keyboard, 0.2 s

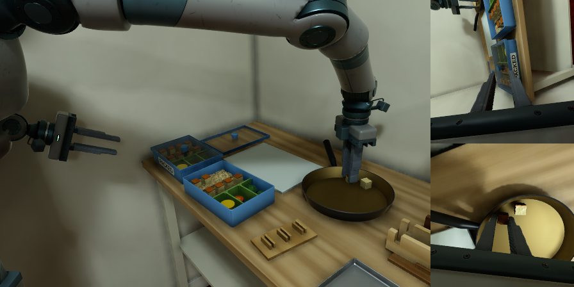R 347 483 776, 0 100 0, 14 0 -99, 25. L -338 355 840, 82 44 37, -39 89 -22, 30. Base. Camera 512, -4 41 91, 100 9 0

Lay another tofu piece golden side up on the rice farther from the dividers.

-
